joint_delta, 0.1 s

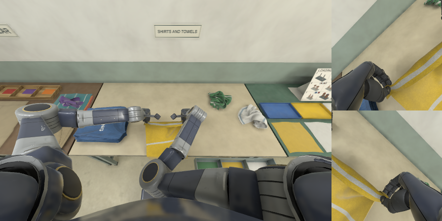R joints -73 52 102 98 -30 -61 -41, 473 -118 999, -10 0 -99, 99 8 -10, 3, tips 19 40 123, 20 59 126, 4 58 125, -12 52 122, -27 55 110. L joints 40 72 -117 98 34 -57 78, 475 121 999, -10 1 -99, -99 9 10, 0, tips 11 -42 123, 21 -55 124, 4 -57 126, -13 -51 122, -28 -53 109. Torso joints 787. Base. Head 0 54. Camera 107 1 1638, 58 0 -81, 0 -100 0

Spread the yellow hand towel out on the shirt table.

R532485491443521547499497t498512495i500489496m500497499r500500500l500500500 L483480495444472538502500t506488495i499507497m500506497l500500500 T501 B500500500 E501500
